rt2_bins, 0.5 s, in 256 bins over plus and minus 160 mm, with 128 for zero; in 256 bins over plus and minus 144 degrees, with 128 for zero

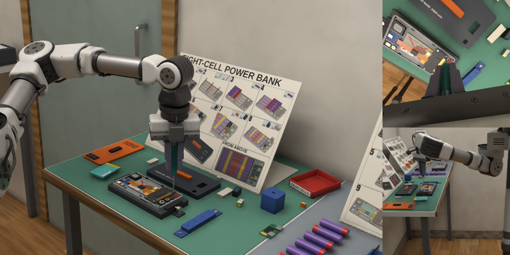R 659 -35 951, 0 0 -100, 92 -40 0, 14. Base. Camera 132 -912 1466, 51 77 -38, 84 -53 3

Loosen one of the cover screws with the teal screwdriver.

0 128 128 128 128 128 184 255 128 128 128
